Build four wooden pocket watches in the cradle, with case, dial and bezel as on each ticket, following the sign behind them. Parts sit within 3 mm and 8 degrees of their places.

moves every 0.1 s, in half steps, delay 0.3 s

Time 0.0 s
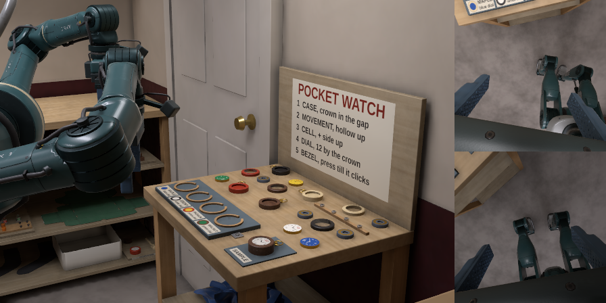C517 R455592498499600501503501400110e458555425 L431574568501600500504500400110e373538612

hold
B501501502
B503504507
B506509513
B509514520
B512518526
B515522532
B517525537
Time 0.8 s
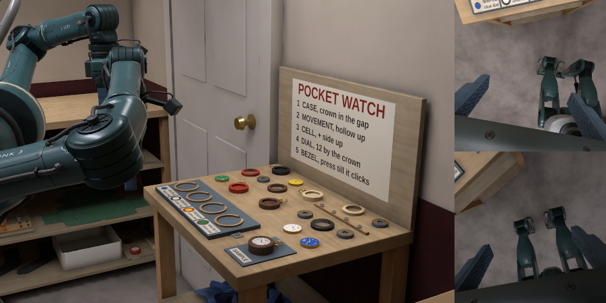C517 R456592503499600501506501400110e461555428 L431574572501600500507500400110e372538613

B519528542
B521531547
B522534550
B523536552
B524537555
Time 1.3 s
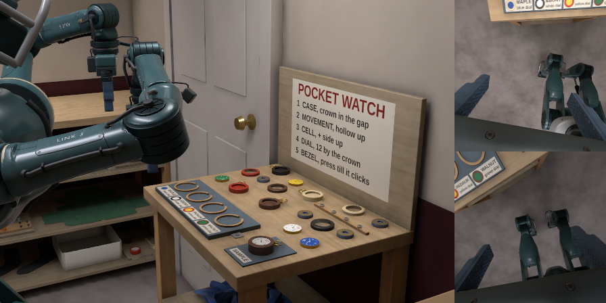C517 R461592533499600501522501402110e478555461 L425574597501600500523500403110e360538629

B524538556
B524539557
B524539556
B524537555
B524536553
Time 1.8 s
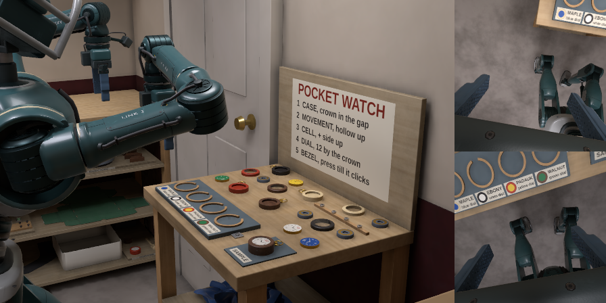C517 R461592569499600500540501408110e490555497 L414574625501600500541500409110e345538643

B523534551
B521532547
B518529543
B517526538
B515522534
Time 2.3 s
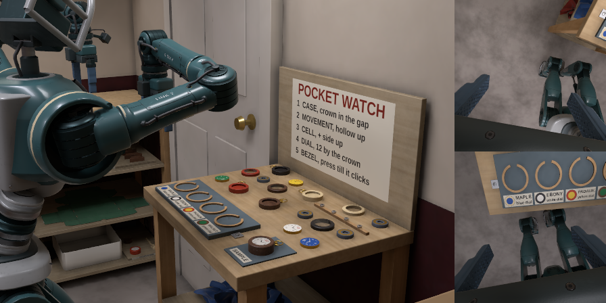C517 R452592611499600500559501419110e496555552 L393574655501600500560500420110e320538658

B512518528
B510514521
B507510515
B504506509
hold
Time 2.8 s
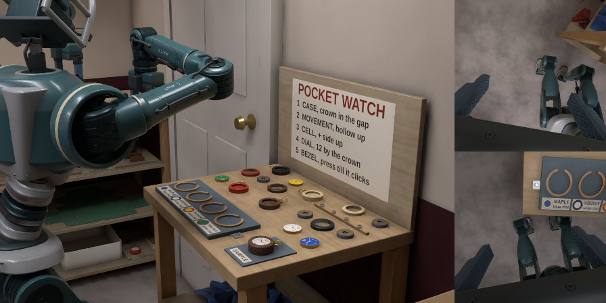C517 R443592632499600500568501427110e494555579 L379574669501600500569500428110e306538663

hold
hold
hold
hold
R522508495500500500460e512488480
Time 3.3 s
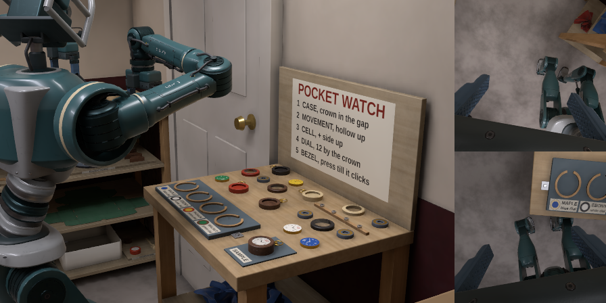C517 R442592634499600500570501428110e493555582 L377574670501600500570500429110e305538663

R549520490500498500460e525488461
R578536484500496500460
R598550481
R607562479500498500500
R607564479500496500500
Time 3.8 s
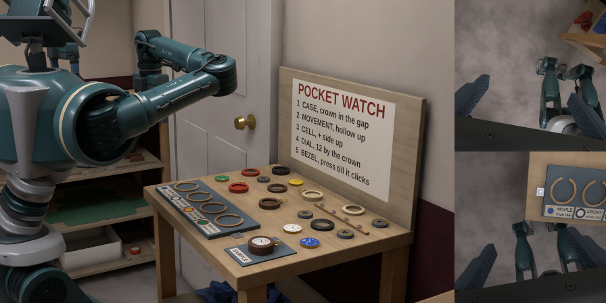C517 R449595633499600500570501429094e496554578 L377574670501600500570500429110e305538663

R606566480
R603570480499498498500
R603572480500496497500
R600570479
R594568482500496500500
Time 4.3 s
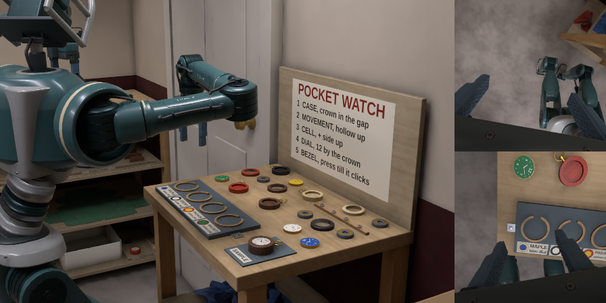C517 R478613628499600500572501431067e508566561 L377574670501600500570500429110e305538663

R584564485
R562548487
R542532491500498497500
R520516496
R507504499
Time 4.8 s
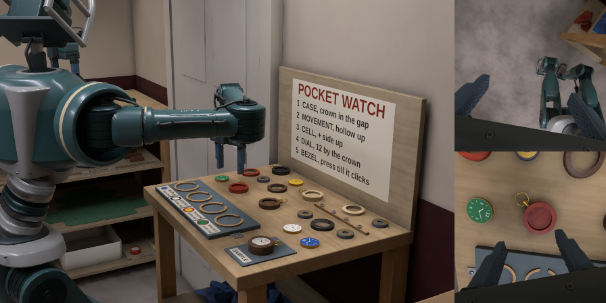C517 R504632623499600500574500433067e511575549 L377574670501600500570500429110e305538663

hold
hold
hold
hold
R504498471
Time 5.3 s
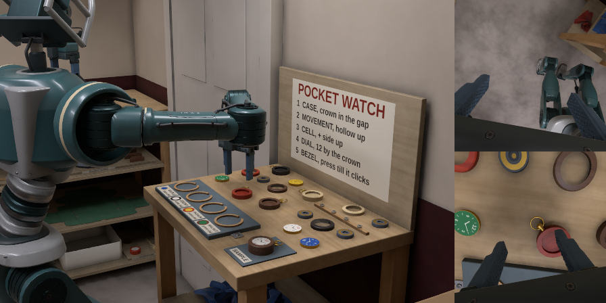C517 R508634623500600500575500434067e512577547 L377574670501600500570500429110e305538663

R510496443
R512498436501500502500
R509504445
R506504469
hold
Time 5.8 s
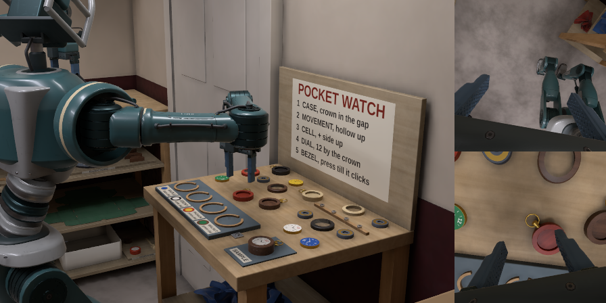C517 R509634615500600500575500434067e512577541 L377574670501600500570500429110e305538663

R500500500
hold
R500504500
R500518497e500498500
R501532494
R502534496
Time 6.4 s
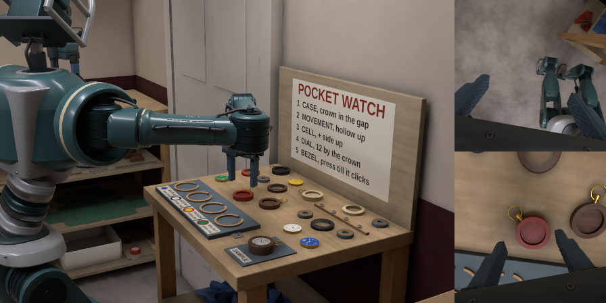C517 R511634609500600501575501434067e513577533 L377574670501600500570500429110e305538663

R502534496
R500522497
R500510500500502500478
R500504500
hold
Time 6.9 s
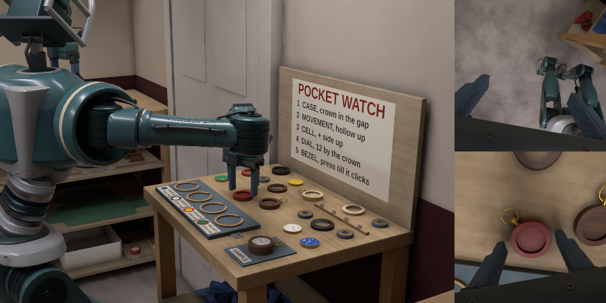C517 R511643608500600500575500434067e513579532 L377574670501600500570500429110e305538663

hold
R500498500
R500488500
R499474498500502500500
R491456486500518500500
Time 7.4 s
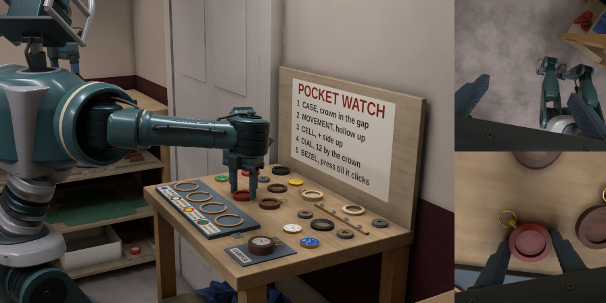C517 R511643608500600500575500433057e513580533 L377574670501600500570500429110e305538663

R482444468500538500500
R466452443500558500500
R453466422500572500500
R447484414498576501500
R449498420498570501500
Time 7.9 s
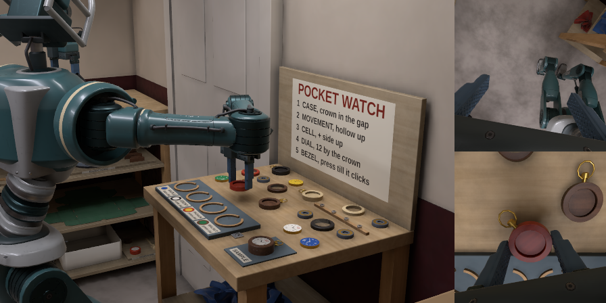C517 R507632601500600501554500416057e512576525 L377574670501600500570500429110e305538663

R460508440498552501500
R474512459500536503500
R488510479501520502500
R498504494500506500500
hold
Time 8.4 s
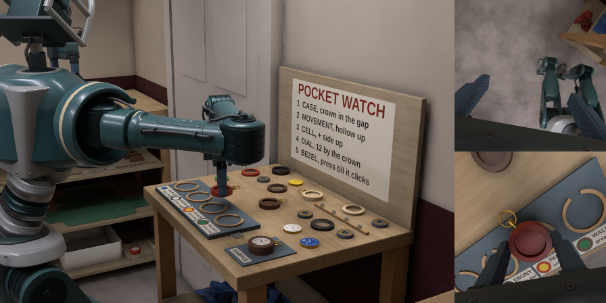C517 R496631583500600500504500400057e509575510 L377574670501600500570500429110e305538663

hold
R490504500
R480510501
R479518499
R484522500
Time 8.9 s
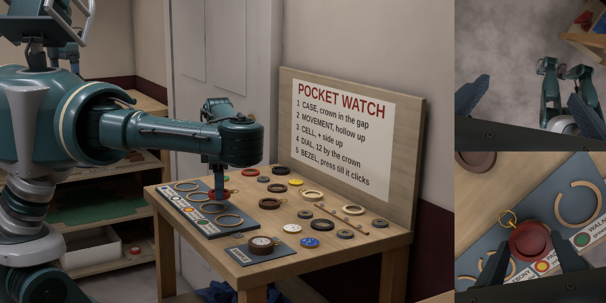C517 R495632581499600500498500400057e508576507 L377574670501600500570500429110e305538663

R492524499
R498524501
R500520500
R500514500
R500510500e500498500
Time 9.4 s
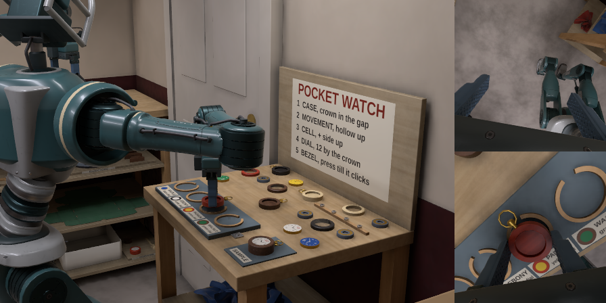C517 R491638581499600500498500400057e508578508 L377574670501600500570500429110e305538663

R500506500e501492502
Re501494502
R500502500
hold
hold
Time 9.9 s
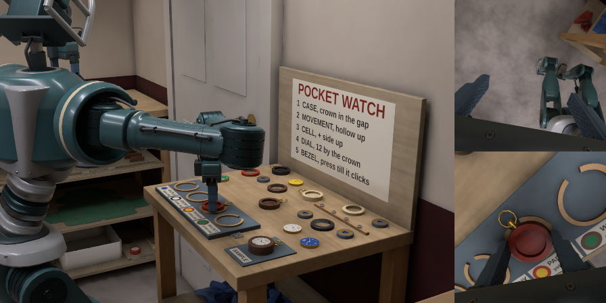C517 R491640581499600500498500400057e508577508 L377574670501600500570500429110e305538664

R500502500500500500510
R500502500500500500509
hold
hold
R500498500
R500488500
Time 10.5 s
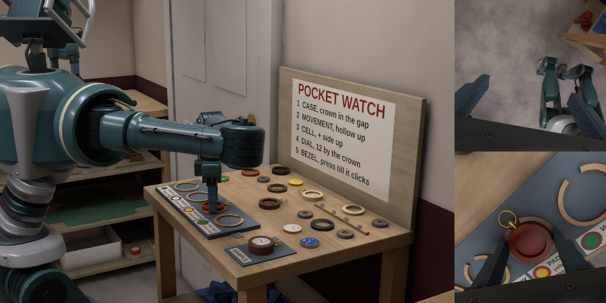C517 R491640581499600500498500400065e508577508 L377574670501600500570500429110e305538663

R506474501
R530464508500498500503
R559462518500496500500
R590472527500494500500
R611484533500494500500
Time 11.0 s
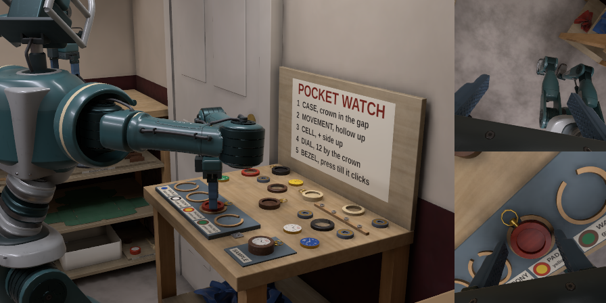C517 R494635582500600500499500400068e508576508 L377574670501600500570500429110e305538663

R612496534500494500500
R602508529500494500500
R580514522499494498500
R551516515500496497500
R525512508
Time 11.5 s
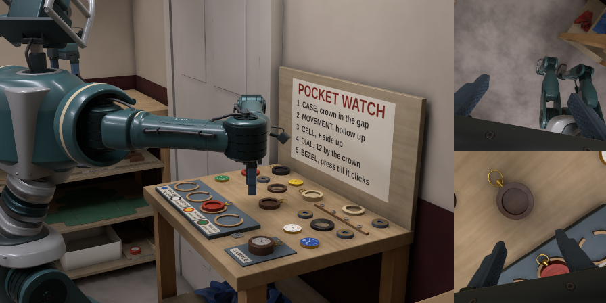C517 R518632590499600500504500400069e510575514 L377574670501600500570500429110e305538663

hold
hold
R500500500500500500500
hold
R500504500
R500518500
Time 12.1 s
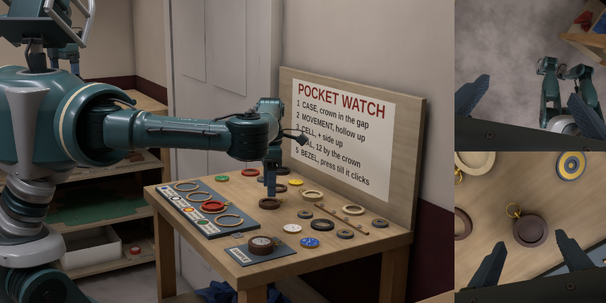C517 R528634593500600500506500400069e511576519 L377574670501600500570500429110e305538663

R500534500
R502538499500498500500
R502534499
R500522500
R500510500
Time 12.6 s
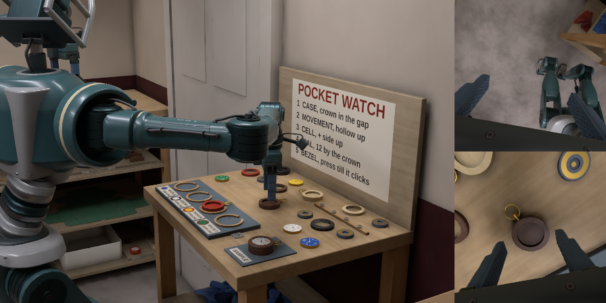C517 R528639593500600500507500400069e511578519 L377574670501600500570500429110e305538663

R500504500
hold
hold
R500498500500500500477
hold
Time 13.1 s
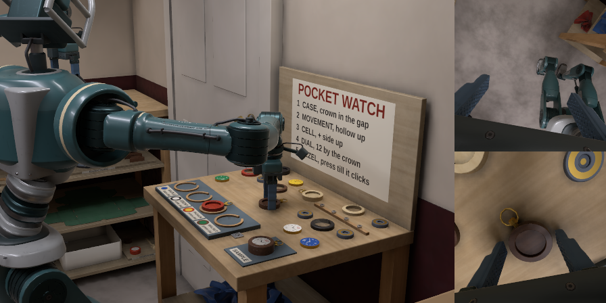C517 R528643593500600500507500400069e511580520 L377574670501600500570500429110e305538663

R500500500
hold
R500498500
R500488500
R499474498
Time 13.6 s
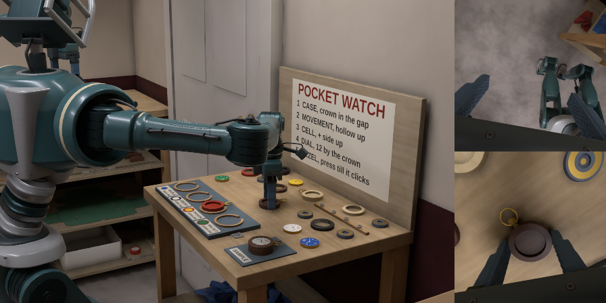C517 R528643593500600500507500400057e511580520 L377574670501600500570500429110e305538663

R493458488e498476486
R481448474e494474471
R463452453500502500500
R449462433
R443476422
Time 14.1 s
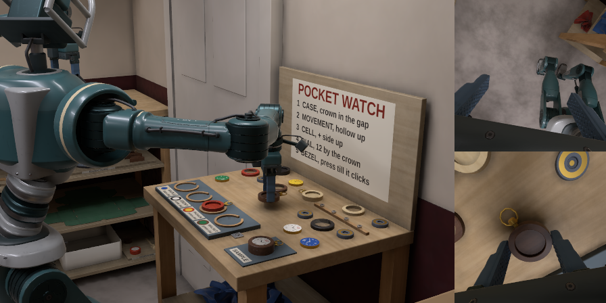C517 R526635590500600500507500400057e511576516 L377574670501600500570500429110e305538663

R440488422498502501500
R443500425
R449508433
R461512449
R473514465
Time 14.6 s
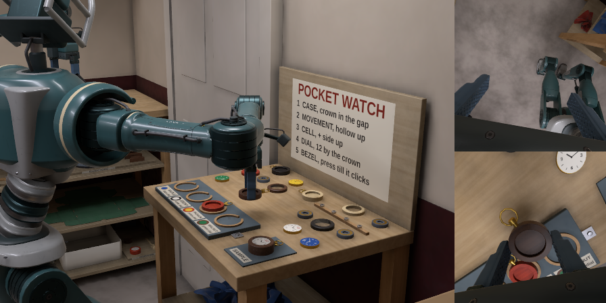C517 R513629572500600500505500400057e504574499 L377574670501600500570500429110e305538663

R487510482
hold
hold
R490504500
R479510499500502500500
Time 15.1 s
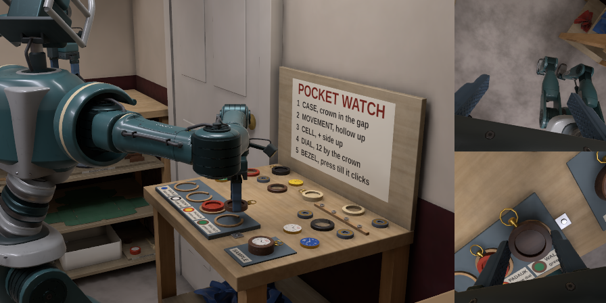C517 R505631561499600500505500400057e496574486 L377574670501600500570500429110e305538663

R479518499
R484524500
R492526499
R497524500
R500520500
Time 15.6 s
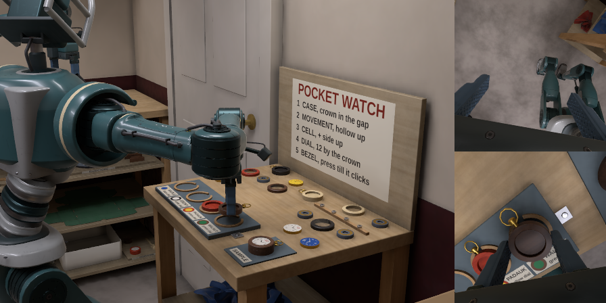C517 R502634561499600500504500400057e496574486 L377574670501600500570500429110e305538663

R500514500
R500510500
R500506500
R500504500
hold
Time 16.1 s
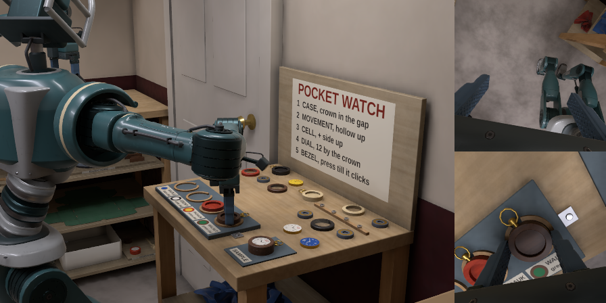C517 R501640561499600500505500400057e496575486 L377574670501600500570500429110e305538663

hold
R500500500
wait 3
R500500500500500500510
R500500500500500500509
hold
hold
R500496500
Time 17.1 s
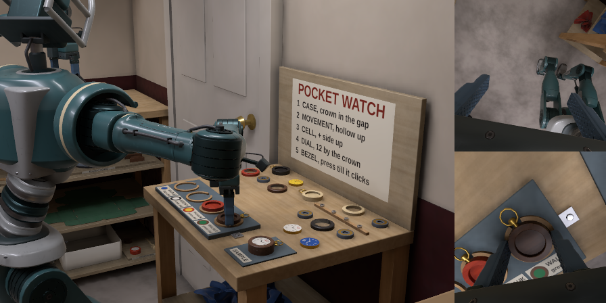C517 R501640561499600500505500400062e496575487 L377574670501600500570500429110e305538663

R500486500
R509474505500502500500
R531468521500506500503
R554470541500512500500
R573478556500518500500
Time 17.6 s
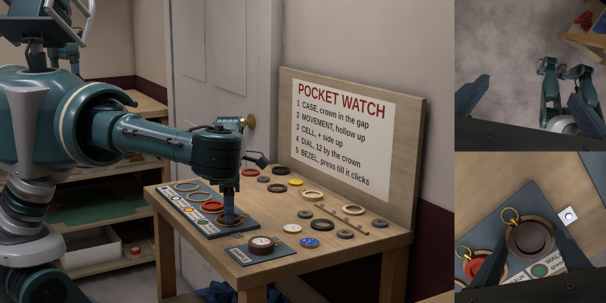C517 R501638561499600500504500400066e496575486 L377574670501600500570500429110e305538663

R586486566500522500500
R592490570500522500500
R592494570500522500500e536498581
R592498570502522499500
R593500568500524497500
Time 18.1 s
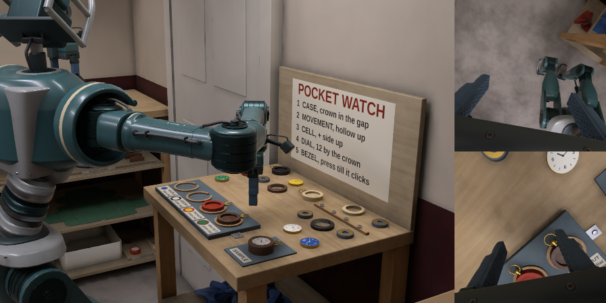C517 R522632577499600500487500401069e506576503 L377574670501600500570500429110e305538663

R593504568500524497500
R589506566500522497500
R582510562500520497500
R572512555502518499500
R554512541502514499500
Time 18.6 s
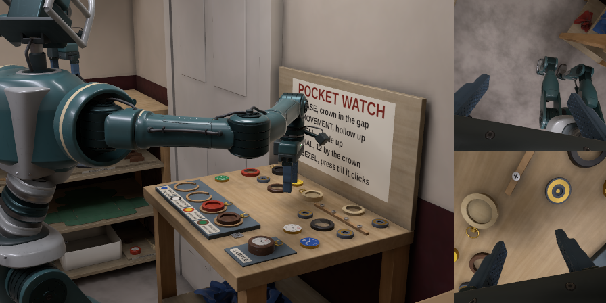C517 R544632595499600500468500405069e512576524 L377574670501600500570500429110e305538663

R536510525500508497500
R516506510
hold
R502502499
hold
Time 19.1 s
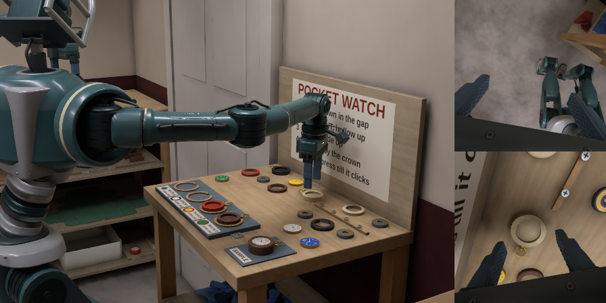C517 R559634606499600500456500410069e512577547 L377574670501600500570500429110e305538663

hold
R500518500
R501534502
R501538502
R500534500
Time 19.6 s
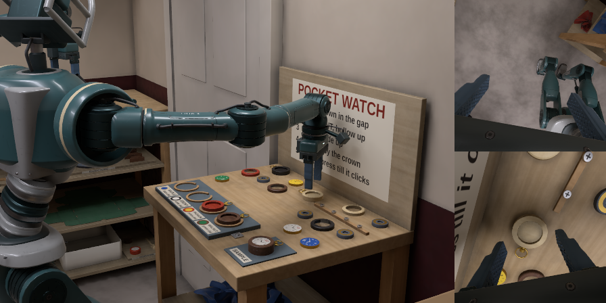C517 R559635606500600500456500410069e512577547 L377574670501600500570500429110e305538663

R500522500
R500512500500500500477
hold
hold
hold
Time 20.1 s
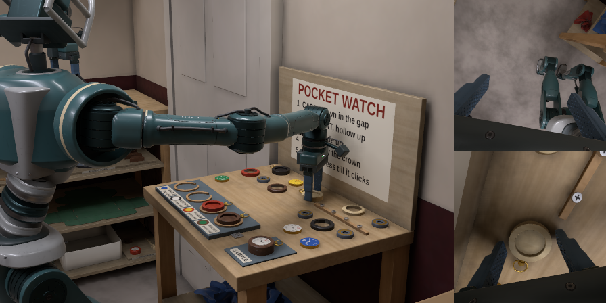C517 R559643606500600500456500410066e511581548 L377574670501600500570500429110e305538663

R500498500
R500486500
R496472501500502500500
R477456504500514500500
R454446507500530500500
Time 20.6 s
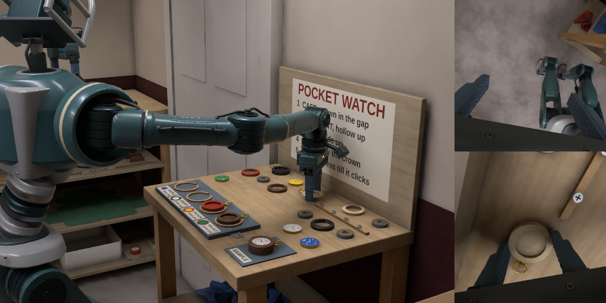C517 R559643606500600500456500410056e511581548 L377574670501600500570500429110e305538663

R424450511500546500500
R396460516498558501500
R383472519500562503500
R380480519501564502500e501490476
R378486519500564500500
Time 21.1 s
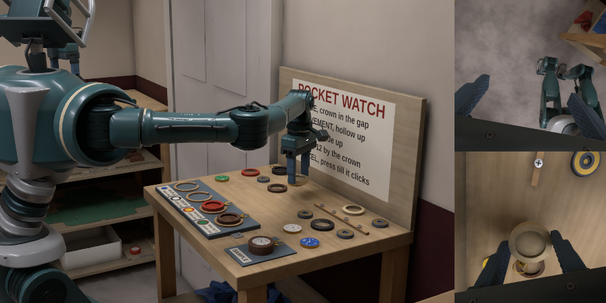C517 R546631608501600500433501425056e512577541 L377574670501600500570500429110e305538663

R376490520498564501500
R376496523500564503500
R379498523500564503500
R379500523500564503500
R379502523500562500500
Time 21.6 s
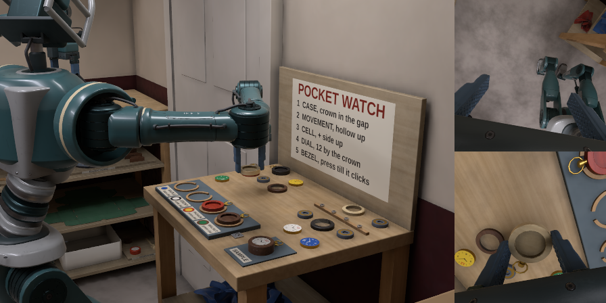C517 R512626613500600500403500476056e513575537 L377574670501600500570500429110e305538663

R386506522500560500500
R396510519500554500500
R423512514501542502500e490500545
R448510509501530502500
R474506506
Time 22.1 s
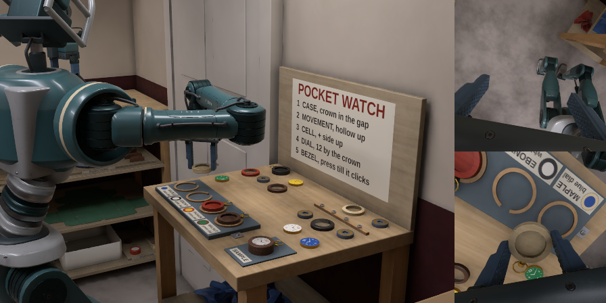C517 R479627618500600500406500533056e511576548 L377574670501600500570500429110e305538663

R493502501498504501500
R500500500
hold
R501502502
R503508503
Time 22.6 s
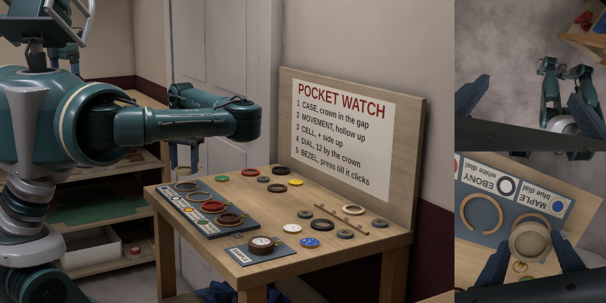C517 R469629620499600499413499550056e510577556 L377574670501600500570500429110e305538663

R505514506
R505522506
R501530504
R500534503502500499500
R501532502
R500526500
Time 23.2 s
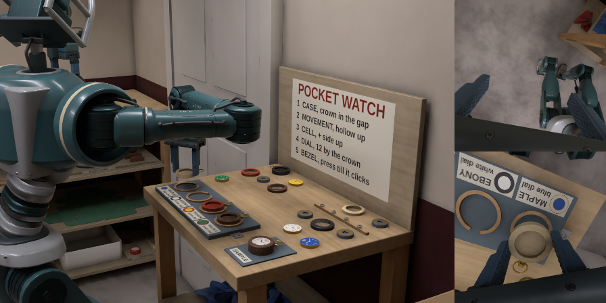C517 R470632621499600499413499550056e509578556 L377574670501600500570500429110e305538663

R500520500
R500514500
R500510500
hold
hold
